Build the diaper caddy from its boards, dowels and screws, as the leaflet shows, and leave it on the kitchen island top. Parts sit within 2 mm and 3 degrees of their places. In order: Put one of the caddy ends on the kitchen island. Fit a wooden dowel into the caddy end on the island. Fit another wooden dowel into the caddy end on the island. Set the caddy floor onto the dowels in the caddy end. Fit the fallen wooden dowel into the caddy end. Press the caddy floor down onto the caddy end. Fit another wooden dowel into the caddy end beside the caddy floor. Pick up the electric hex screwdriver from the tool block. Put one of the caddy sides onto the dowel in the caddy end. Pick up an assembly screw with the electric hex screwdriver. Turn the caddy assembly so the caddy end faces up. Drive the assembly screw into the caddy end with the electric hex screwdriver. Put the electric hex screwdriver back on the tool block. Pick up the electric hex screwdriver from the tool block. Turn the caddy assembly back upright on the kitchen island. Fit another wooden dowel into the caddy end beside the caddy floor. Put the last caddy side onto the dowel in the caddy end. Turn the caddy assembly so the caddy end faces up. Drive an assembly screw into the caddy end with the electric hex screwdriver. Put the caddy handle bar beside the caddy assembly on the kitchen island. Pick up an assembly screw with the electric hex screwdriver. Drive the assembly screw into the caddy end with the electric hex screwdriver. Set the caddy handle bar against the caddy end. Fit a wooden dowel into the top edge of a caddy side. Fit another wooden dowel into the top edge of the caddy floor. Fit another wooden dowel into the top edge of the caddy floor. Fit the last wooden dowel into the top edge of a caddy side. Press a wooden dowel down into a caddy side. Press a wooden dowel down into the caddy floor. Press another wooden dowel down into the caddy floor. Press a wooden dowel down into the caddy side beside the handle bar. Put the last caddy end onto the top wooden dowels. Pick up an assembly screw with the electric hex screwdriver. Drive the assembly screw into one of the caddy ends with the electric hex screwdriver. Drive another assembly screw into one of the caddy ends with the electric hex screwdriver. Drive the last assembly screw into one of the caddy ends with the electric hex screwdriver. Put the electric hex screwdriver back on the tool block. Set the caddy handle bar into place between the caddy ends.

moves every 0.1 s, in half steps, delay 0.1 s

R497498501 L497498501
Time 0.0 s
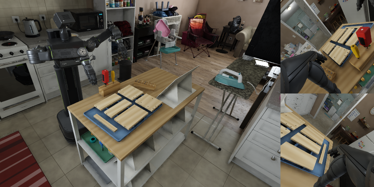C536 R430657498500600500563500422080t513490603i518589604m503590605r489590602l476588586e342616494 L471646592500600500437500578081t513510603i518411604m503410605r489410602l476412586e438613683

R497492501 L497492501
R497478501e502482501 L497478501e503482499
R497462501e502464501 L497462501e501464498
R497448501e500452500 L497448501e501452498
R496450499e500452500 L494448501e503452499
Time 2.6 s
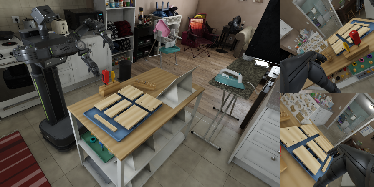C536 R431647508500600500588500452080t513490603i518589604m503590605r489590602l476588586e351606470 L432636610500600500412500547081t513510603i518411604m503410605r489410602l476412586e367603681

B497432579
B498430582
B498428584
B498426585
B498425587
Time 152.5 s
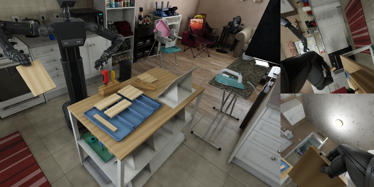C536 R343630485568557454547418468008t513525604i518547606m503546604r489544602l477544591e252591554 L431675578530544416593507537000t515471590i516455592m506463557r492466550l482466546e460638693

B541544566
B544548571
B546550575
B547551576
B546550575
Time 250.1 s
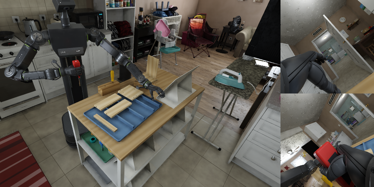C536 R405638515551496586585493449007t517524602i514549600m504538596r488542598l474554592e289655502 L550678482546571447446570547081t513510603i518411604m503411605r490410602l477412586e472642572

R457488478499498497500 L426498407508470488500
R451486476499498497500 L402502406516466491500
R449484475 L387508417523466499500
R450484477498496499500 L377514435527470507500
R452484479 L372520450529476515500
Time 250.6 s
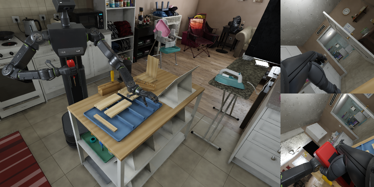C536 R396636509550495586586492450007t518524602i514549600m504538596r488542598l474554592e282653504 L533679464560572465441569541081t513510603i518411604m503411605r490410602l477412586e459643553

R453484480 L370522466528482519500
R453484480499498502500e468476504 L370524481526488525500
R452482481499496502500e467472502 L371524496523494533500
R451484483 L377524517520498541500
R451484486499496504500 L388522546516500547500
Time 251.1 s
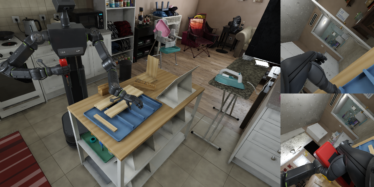C536 R385633505549496587587492451007t518524602i514549600m504538596r488542598l474554592e275648506 L506685459549586486426549545081t513510603i518411604m503411605r490410602l477412586e450649551

R450486487498496506500e468478512 L399520571514502551500e481574560
R449486494499496509500e468480514 L408520584514508554500e453584560
R449490496499496509500 L413520581514512551500e423580541
R515500503500500500500e510504492 L503496502499500502500
Re524514487 L501496503
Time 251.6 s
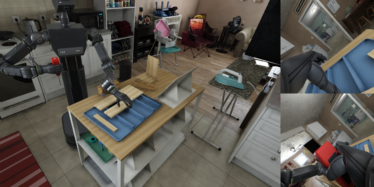C536 R374630502547499588588496453007t518524602i514549600m504538596r488542598l474554592e268644508 L492688466530595492418531549081t513510603i518411604m503411605r490410602l477412586e449656557

hold
hold
hold
hold
hold
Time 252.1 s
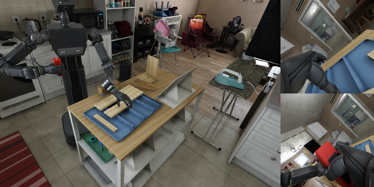C536 R378631503547497588588494453007t518524602i514549600m504538596r488542598l474553592e271646507 L491687466530595491418530549081t513510603i518411604m503411605r490410602l477412586e449656557

hold
hold
hold
hold
hold
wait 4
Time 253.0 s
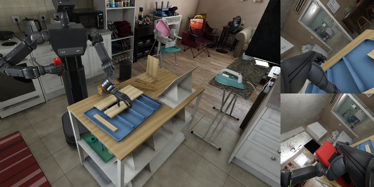C536 R379631502547497588588494453007t518524602i514549600m504538596r488542598l474553592e271646507 L491688466530595491418530549081t513510603i518411604m503411605r490410602l477412586e449656557

hold
hold
hold
hold
hold
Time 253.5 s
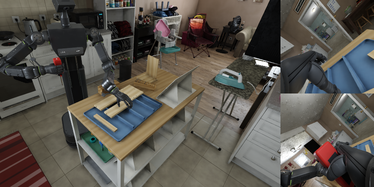C536 R379631503547497588588494453007t518524602i514549600m504538596r488542598l474553592e271646507 L492687466530595491418530549081t513510603i518411604m503411605r490410602l477412586e449656557

hold
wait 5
R501490503e501492498 L501490503e498490496
R501476503e501476498 L501476503e498476496
R501458503e501458498 L501456503e498458496
R499442504e501446496 L499442504e501446496
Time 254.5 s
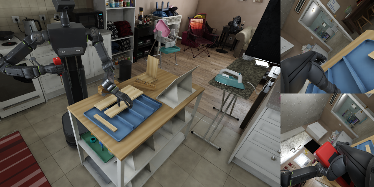C536 R379629502547497588588494453007t518524602i514549600m504538596r488542598l474553592e271642507 L492685466530595491418530548081t513510603i518411604m503411605r490410602l477412586e449653557

R499432504e501442496 L499432504e502442497
R499434504e501444496 L499436504e501442496
R501442503e502446497 L501442503e501442496
R501444503e501446498 L501446503e499444494
R501446503e501448498 L501448503e498444496
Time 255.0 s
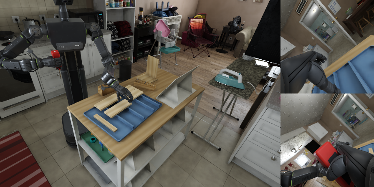C536 R379616503547497588588494453007t518524602i514549600m504538596r488542598l474553592e271630507 L492672466530595491418530548081t513510603i518411604m503411605r490410602l477412586e449641557

R501454503e502450501 L501456503e498446496
R501472503e502466504 L499472504e498460496
Re502484501
hold
hold
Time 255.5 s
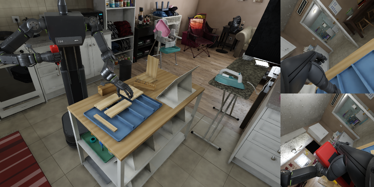C536 R379609503547497588588494453007t518524602i514549600m504538596r488542598l474553592e271624507 L492666466530595491418530549081t513510603i518411604m503411605r490410602l477412586e449634557

hold
R499496504
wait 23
L499498502
hold
L502496501499500497500
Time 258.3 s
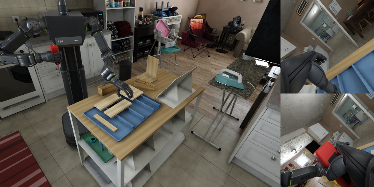C536 R379609502547497588588494453007t518524602i514549600m504538596r488542598l474553592e271624507 L492666466530595491418530548081t513510603i518411604m503411605r490410602l477412586e449634557

L507490500496500492500
L513480495491502484500
L520468489488504475500
L523456484482506466500
L523444477479510456500
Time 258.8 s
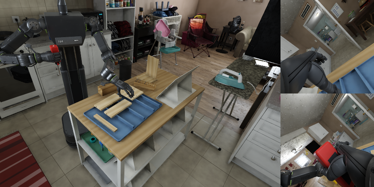C536 R379609502547497588588494453007t518524602i514549600m504538596r488542598l474553592e271624507 L494662464539591486422541548081t513510603i518411604m503411605r490410602l477412586e450634557

L518432471475518449500
L506422463472526442500
L488416458471536436500e509500511
L464418451473546433500e509500511
L436428448478558429500e511502512
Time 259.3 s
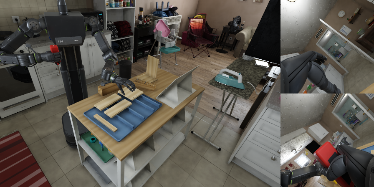C536 R379609502547497588588494453007t518524602i514549600m504538596r488542598l474553592e271624507 L497646455566565462454575547081t513510603i518411604m503411605r490410602l477412586e452634560

L407448448488570429500e516500516
L377476449499580431500e517498517
L351514455514592441500e521494515
L327560465531602458500e522486510
L323602485550600484500e527478504
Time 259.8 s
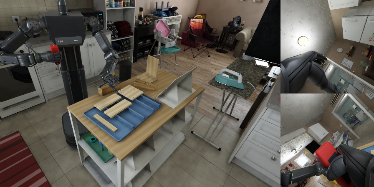C536 R379609502547497588588494453007t518524602i514549600m504538596r488542598l474553592e271624507 L473638442557531424522584550081t513510603i518411604m503411605r490410602l477412586e455634563

L343626506566586509500e528470495
L375630526579562533500
L408620541586536548500e527458482
L438606552589512554500e526452479
L465594558587488553500e525450478
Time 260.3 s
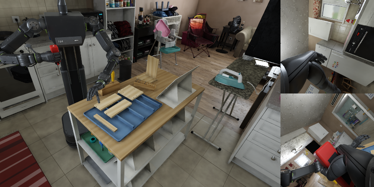C536 R379609502547497588588494453007t518524602i514549600m504538596r488542598l474553592e271624507 L443665444508573432542559568081t513510603i518411604m503411605r490410602l477412586e460628561

L490584564585470546500e523450477
L512572564578454539500e519452479
L533562564570442529500e518454481
L550552561560432522500e515458481
L562540558550424513500e513460485
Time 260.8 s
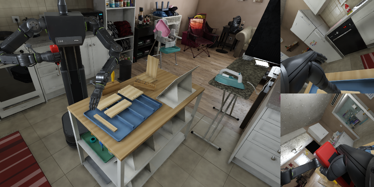C536 R379609502547497588588494453007t518524602i514549600m504538596r488542598l474553592e271624507 L443683459492598482505518598081t513510603i518411604m503411605r490410602l477412586e464619558

L571528552539422507500e510464485
L576518548529422501500e509466487
L578510542519426496500e506470487
L576502538511432491500e505472489
L570496532505440489500e504476491
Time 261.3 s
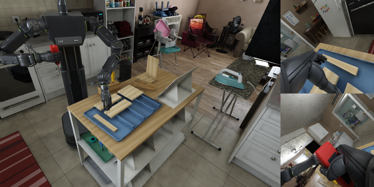C536 R379609503547497588588494453007t518524602i514549600m504538596r488542598l474553592e271624507 L458689469492600502451494587081t513510603i518411604m503411605r490410602l477412586e467611556

L561494528501448488500e503480492
L550492523498456489500e502484494
L539490517497466491500e500488493
L527492514497476493500e499492494
L516494509
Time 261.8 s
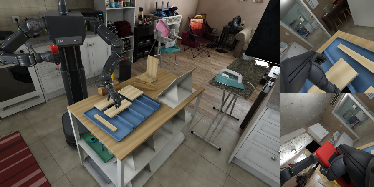C536 R379609503547497588588494453007t518524602i514549600m504538596r488542598l474553592e271624507 L471688474499600501424499565081t513510603i518411604m503411605r490410602l477412586e468608555

hold
hold
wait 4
L499498504
hold
hold
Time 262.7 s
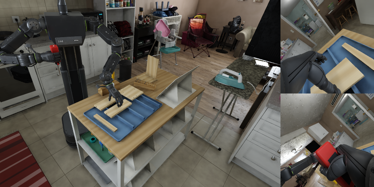C536 R379609502547497588588494453007t518524602i514549600m504538596r488542598l474553592e271624507 L472688475500600500421500562081t513510603i518411604m503411605r490410602l477412586e468607555

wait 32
L501500503
L501510503
L501522503
L501536503
L501548503500498500500
L501556503
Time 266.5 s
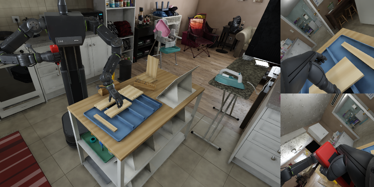C536 R379609503547497588588494453007t518524602i514549600m504538596r488542598l474553592e271624507 L473692475500600500422500562081t513510603i518411604m503411605r490410602l477412586e466611554

L501556503
L501550503
L499542504
L499530504
L499520502
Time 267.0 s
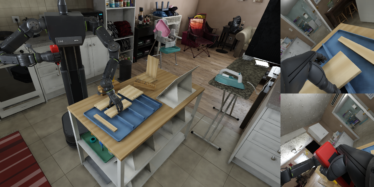C536 R379609502547497588588494453007t518524602i514549600m504538596r488542598l474553592e271624507 L473703475500600501421499561081t513510603i518411604m503411605r490410602l477412586e460618553

hold
hold
hold
L499498504
hold
hold
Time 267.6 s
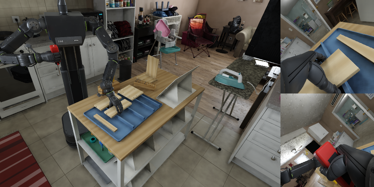C536 R379609502547497588588494453007t518524602i514549600m504538596r488542598l474553592e271624507 L473705475500600500421500561081t513510603i518411604m503411605r490410602l477412586e459619552

hold
Lt500499501i500501501
Lt500490501i500509501m500505500r500505500l500503502
hold
Lt500494501m500505500
Lt499499501i500500501m500505500r500504500l500503501
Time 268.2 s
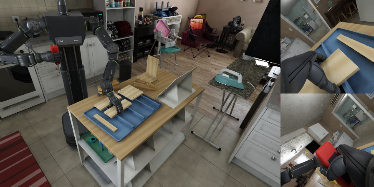C536 R379609502547497588588494453007t518524602i514549600m504538596r488542598l474553592e271624507 L473705475500600500421500561077t513505604i518416604m503415605r490415603l477414587e459619552

Lt500486502i500509502m500503501r500507500l500505503
Lt501463499i499519502m500507501r500507500l500506503
Lt504445490i499529499m501512500
Lt504443487i499531499m501515500r500507501
L501494503i500533499m501516499r501509501
